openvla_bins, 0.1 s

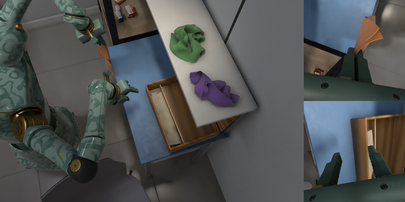R -91 -28 1106, 50 7 87, 72 -59 -37, 49. L -224 -261 1119, 30 29 91, -91 39 18, 3. Base. Camera 1144, 0 -40 -92

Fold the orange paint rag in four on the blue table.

128 128 128 128 128 128 113 132 127 130 130 131 127 0 128 128 128
